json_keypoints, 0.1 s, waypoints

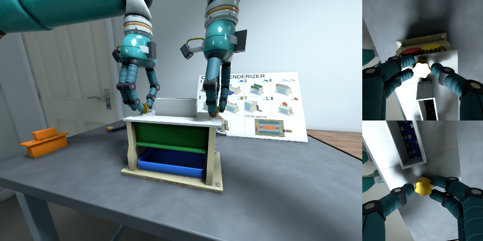R 451 109 156, -1 0 -100, 100 3 -1, 24, tips 0 -21 145, 12 22 147, -12 17 146. L 411 279 156, 0 1 -100, 100 4 0, 24, tips 0 21 145, 12 -19 146, -12 -21 147. Base. Head 29 14. Camera 189 46 188, 85 47 -24, 49 -87 0
{"right": {"points": [452.3, 108.9, 276.1, 429.2, 108.1, 156.3, 473.1, 109.6, 155.9], "thumb": [0.0, -21.3, 145.5], "index": [11.5, 22.1, 147.0], "middle": [-11.5, 17.4, 146.0]}, "left": {"points": [411.0, 278.5, 275.9, 432.8, 280.3, 155.9, 388.7, 278.6, 155.9], "thumb": [0.0, 21.0, 145.5], "index": [11.5, -19.4, 146.4], "middle": [-11.5, -21.1, 146.6]}, "base": [0.0, 0.0, 0.000], "head": [0.510, 0.244]}

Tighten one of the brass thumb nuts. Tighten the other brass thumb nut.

{"right": {"points": [454.2, 108.3, 276.1, 439.0, 97.1, 156.3, 465.9, 119.8, 155.9], "thumb": [0.0, -17.3, 145.5], "index": [11.5, 17.1, 147.0], "middle": [-11.5, 14.4, 147.0]}, "left": {"points": [409.7, 279.0, 275.8, 423.4, 291.8, 155.9, 396.0, 268.9, 155.7], "thumb": [0.0, 17.0, 145.5], "index": [11.5, -15.4, 146.4], "middle": [-11.5, -17.1, 146.6]}, "base": [0.3, -0.4, 0.001], "head": [0.506, 0.244]}
